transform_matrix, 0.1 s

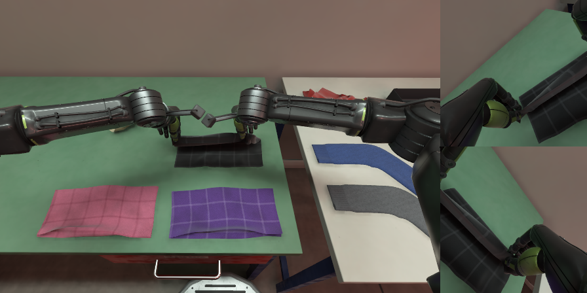R 542 -67 909, 1 -16 -99, 98 18 -2, 0, tips 18 40 125, 22 53 126, 4 47 125, -13 47 122, -28 49 109. L 530 139 911, -3 1 -100, -100 -1 3, 0, tips 15 -39 126, 22 -52 126, 4 -50 126, -13 -47 121, -28 -49 109. Base. Head 0 52. Camera 100 1 1404, 62 0 -79, 0 -100 0
right matrix: -0.182 0.983 0.006 0.542 0.971 0.180 -0.159 -0.067 -0.157 -0.023 -0.987 0.909; gripper: 0.000; thumb: 0.018 0.040 0.125; index: 0.022 0.053 0.126; middle: 0.004 0.047 0.125; ring: -0.013 0.047 0.122; little: -0.028 0.049 0.109
left matrix: 0.014 -0.999 -0.029 0.530 -1.000 -0.014 0.006 0.139 -0.006 0.029 -1.000 0.911; gripper: 0.000; thumb: 0.015 -0.039 0.126; index: 0.022 -0.052 0.126; middle: 0.004 -0.050 0.126; ring: -0.013 -0.047 0.121; little: -0.028 -0.049 0.109
base: 0.000 0.000 0.000
head: 0.004 0.900

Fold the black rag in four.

right matrix: -0.209 0.978 0.001 0.529 0.961 0.205 -0.185 -0.068 -0.181 -0.037 -0.983 0.895; thumb: 0.016 0.055 0.119; index: 0.021 0.042 0.122; middle: 0.004 0.043 0.123
left matrix: 0.014 -0.999 -0.047 0.514 -1.000 -0.014 0.005 0.139 -0.006 0.047 -0.999 0.896; thumb: 0.017 -0.058 0.119; index: 0.020 -0.039 0.122; middle: 0.004 -0.046 0.124
head: 0.003 0.900
